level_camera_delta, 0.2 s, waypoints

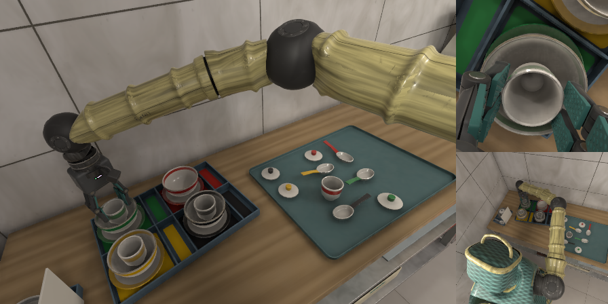R -364 461 428, 0 100 0, -62 0 -78, 55. Base. Camera 559, -6 59 80, 99 11 0

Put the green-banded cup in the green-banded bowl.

R500505499500500500491 B500500500
